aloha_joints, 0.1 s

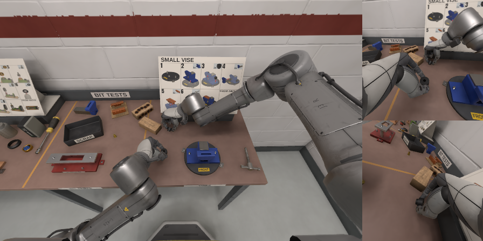R joints 84 28 -120 87 36 -5 66, 620 58 20, -7 7 -100, 44 90 3, 10, tips 15 31 134, 16 68 135, 7 47 74, -11 44 65. L joints 2 22 -53 139 -20 -89 90, 434 72 104, 23 -47 -85, -91 -42 -1, 11, tips 15 -31 134, 17 -69 136, 7 -49 68, -11 -46 60. Torso joints 729. Base. Camera 132 0 660, 65 -1 -76, -1 -100 0
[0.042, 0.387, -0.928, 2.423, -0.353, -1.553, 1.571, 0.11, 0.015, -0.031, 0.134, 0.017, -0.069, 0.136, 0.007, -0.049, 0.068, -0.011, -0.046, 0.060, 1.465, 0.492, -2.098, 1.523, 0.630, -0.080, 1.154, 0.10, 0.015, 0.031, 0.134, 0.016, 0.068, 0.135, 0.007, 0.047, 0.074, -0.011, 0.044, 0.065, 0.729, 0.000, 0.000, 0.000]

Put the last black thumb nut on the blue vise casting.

[0.042, 0.387, -0.928, 2.423, -0.353, -1.553, 1.571, 0.00, 0.017, -0.048, 0.129, 0.019, -0.052, 0.130, 0.007, -0.048, 0.068, -0.011, -0.046, 0.060, 1.465, 0.492, -2.098, 1.524, 0.630, -0.080, 1.154, 0.00, 0.016, 0.047, 0.130, 0.019, 0.052, 0.131, 0.007, 0.047, 0.071, -0.011, 0.045, 0.063, 0.729, 0.000, 0.000, 0.000]
